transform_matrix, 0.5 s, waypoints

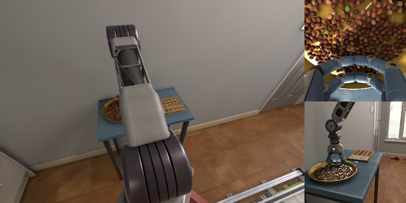R 597 -524 8, -3 -5 -100, 82 -58 1, 0, tips 18 -6 130, 18 6 130, -18 6 130, -18 -6 130. Head -69 42. Camera 173 112 707, 27 -70 -66, -93 -36 0
matrix: 0.577 0.817 -0.028 0.597 0.815 -0.577 -0.049 -0.524 -0.056 0.005 -0.998 0.008; gripper: 0.000; thumb: 0.018 -0.006 0.130; index: 0.018 0.006 0.130; middle: -0.018 0.006 0.130; ring: -0.018 -0.006 0.130
head: -1.198 0.727

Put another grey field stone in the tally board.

matrix: 0.577 0.816 -0.028 0.597 0.815 -0.577 -0.049 -0.524 -0.056 0.005 -0.998 0.008; gripper: 0.008; thumb: 0.018 -0.012 0.131; index: 0.018 0.012 0.131; middle: -0.018 0.013 0.130; ring: -0.018 -0.012 0.131
